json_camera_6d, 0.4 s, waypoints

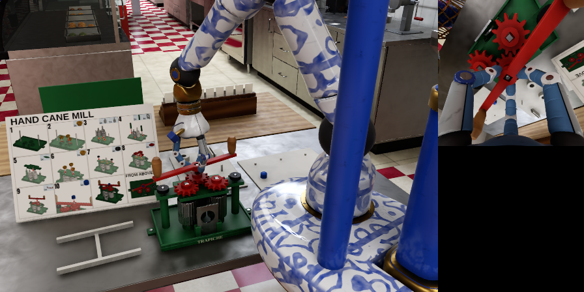R -62 49 1062, 8 91 40, -57 -29 77, 23, tips 0 -25 146, 15 9 144, -14 8 144. Base. Camera 689, -1 -90 -44
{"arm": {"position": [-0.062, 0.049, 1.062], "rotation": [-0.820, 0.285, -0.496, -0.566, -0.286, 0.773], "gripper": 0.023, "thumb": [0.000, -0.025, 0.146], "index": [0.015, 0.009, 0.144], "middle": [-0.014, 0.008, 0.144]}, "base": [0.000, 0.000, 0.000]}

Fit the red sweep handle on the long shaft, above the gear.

{"arm": {"position": [-0.062, 0.057, 1.066], "rotation": [-0.821, 0.284, -0.496, -0.566, -0.286, 0.773], "gripper": 0.008, "thumb": [0.000, 0.005, 0.129], "index": [0.003, -0.013, 0.131], "middle": [-0.004, -0.012, 0.134]}, "base": [0.000, 0.000, 0.000]}
